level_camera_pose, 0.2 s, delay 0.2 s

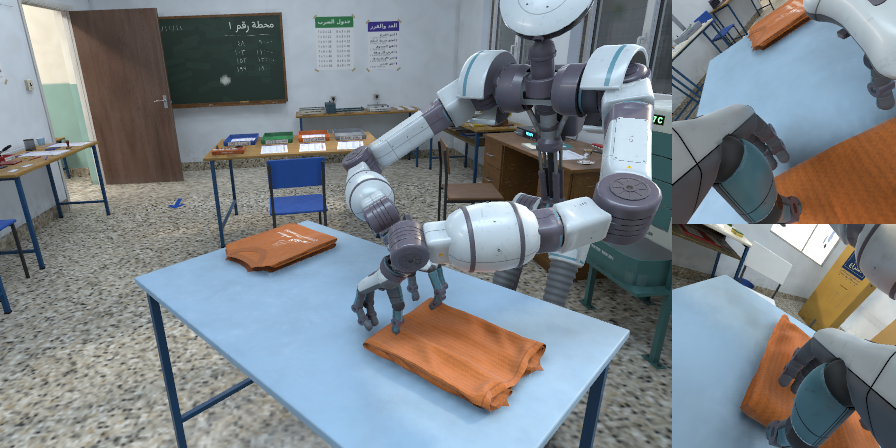R 216 612 1082, 9 99 -10, 63 -13 -77, 50, tips 21 23 153, 30 93 154, 6 93 155. L 91 612 963, 11 99 -8, 73 -13 -67, 49, tips 22 -23 153, 30 -93 155, 6 -93 154. Base. Camera 666, -1 34 94, 100 4 0
R554653521509599490563487423050t500500500i500500500m500500500 L523653491511599492573487433049t500500500i500500500m500500500 B500500500

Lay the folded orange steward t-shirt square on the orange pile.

R554659521m500499499 L523659491511599492573487433049
